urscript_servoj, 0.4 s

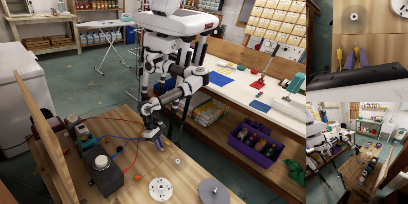R joints -88 100 102 114 113 89 -120, 613 357 15, -2 51 -86, 100 4 1, 15. Torso joints 614. Base. Camera 1139 639 710, -68 -46 -58, -61 79 9
servoj([-1.5437, 1.7459, 1.7849, 1.9937, 1.9679, 1.5584, -2.1019])
rq_move(219)
set_torso([0.614])
set_base([0.000, 0.000, 0.0000])

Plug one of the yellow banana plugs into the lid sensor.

servoj([-1.5445, 1.7514, 1.7773, 1.9958, 1.9603, 1.5628, -2.1004])
rq_move(255)
